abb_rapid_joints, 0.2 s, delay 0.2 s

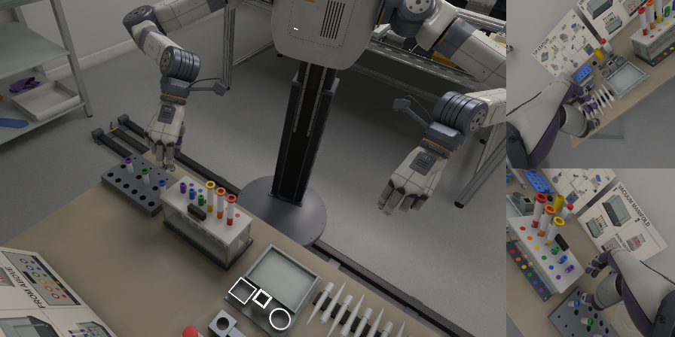R joints 51 49 -57 111 41 -74 45, 571 -204 996, 1 -2 -100, 99 15 1, 36, tips 15 22 125, 24 72 125, 6 73 126, -10 40 66, -22 40 59. L joints 45 71 -46 117 65 -62 22, 520 300 1042, 0 0 -100, -94 35 0, 16, tips 15 -31 124, 24 -62 125, 7 -63 125, -10 -40 66, -21 -39 59. Torso joints 781. Camera 1085 157 1593, -68 -20 -71, -37 92 9
T_ROB_R: MoveAbsJ [51.0,49.0,-56.7,110.8,40.9,-73.6,45.2], vmax, fine, tool0;
T_ROB_R: g_MoveTo 35.9;
T_ROB_R: Set_thumb [15.0,21.5,124.5];
T_ROB_R: Set_index [23.8,72.2,125.5];
T_ROB_R: Set_middle [6.1,72.6,125.6];
T_ROB_R: Set_ring [-10.1,40.3,65.8];
T_ROB_R: Set_little [-21.7,39.6,59.0];
T_ROB_L: MoveAbsJ [45.0,70.5,-45.7,116.8,64.9,-62.0,22.5], vmax, fine, tool0;
T_ROB_L: g_MoveTo 16.2;
T_ROB_L: Set_thumb [14.5,-31.2,124.5];
T_ROB_L: Set_index [24.2,-62.0,124.9];
T_ROB_L: Set_middle [6.7,-62.7,125.3];
T_ROB_L: Set_ring [-10.0,-40.3,66.1];
T_ROB_L: Set_little [-21.0,-39.2,59.2];
Set_torso [781.5];

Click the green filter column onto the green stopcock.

T_ROB_R: MoveAbsJ [40.9,61.0,-55.0,108.5,43.5,-57.2,39.5], vmax, fine, tool0;
T_ROB_R: g_MoveTo 35.7;
T_ROB_R: Set_thumb [15.2,21.4,124.5];
T_ROB_R: Set_index [23.7,71.8,125.5];
T_ROB_R: Set_middle [6.1,72.7,125.6];
T_ROB_R: Set_little [-21.7,39.5,58.5];
T_ROB_L: MoveAbsJ [45.1,70.5,-45.7,116.8,64.9,-62.1,22.4], vmax, fine, tool0;
T_ROB_L: g_MoveTo 16.0;
T_ROB_L: Set_thumb [14.7,-31.4,124.4];
T_ROB_L: Set_index [24.2,-62.4,125.0];
T_ROB_L: Set_middle [6.7,-62.0,125.2];
T_ROB_L: Set_little [-20.7,-39.2,59.3];
